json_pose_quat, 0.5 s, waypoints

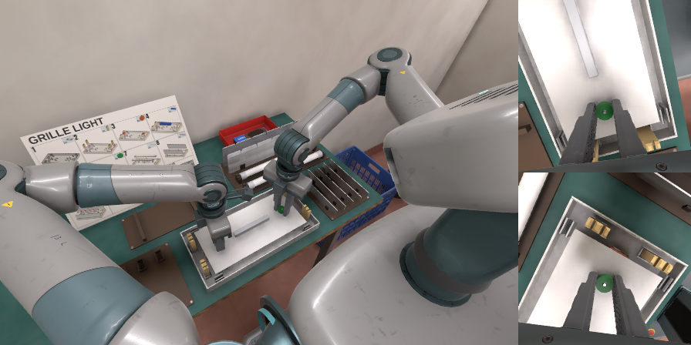R 424 -105 46, 0 0 -100, -92 -39 0, 23. L 417 115 46, 0 0 -100, -99 12 0, 23. Base. Camera 54 221 734, 57 -37 -73, -51 -86 3
{"right": {"position": [0.424, -0.105, 0.046], "rotation": [0.000, -0.835, 0.551, 0.000], "gripper": 0.023}, "left": {"position": [0.417, 0.115, 0.046], "rotation": [0.000, 0.664, -0.748, 0.002], "gripper": 0.023}, "base": [0.000, 0.000, 0.000]}

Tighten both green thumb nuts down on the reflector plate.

{"right": {"rotation": [0.000, -0.367, 0.930, 0.000], "gripper": 0.013}, "left": {"position": [0.418, 0.115, 0.046], "rotation": [0.002, 0.117, -0.993, 0.002], "gripper": 0.013}}
